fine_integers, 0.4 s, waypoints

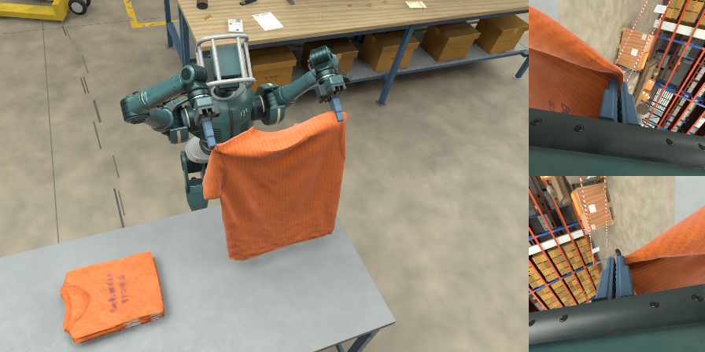R 520 -191 1543, 86 0 -51, -51 1 -86, 2. L 523 224 1543, 87 -1 -50, 50 0 87, 3. Base. Camera 1332 -424 2407, -58 30 -76, 36 93 9
52004,-19082,154299,-15777,15973,-9053,163,52268,22376,154256,15863,15776,9108,269,0,0,0

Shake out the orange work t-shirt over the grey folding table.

52056,-19109,154251,-15780,15968,-9065,40,52296,22337,154260,15907,15765,9093,26,-23,6,-1
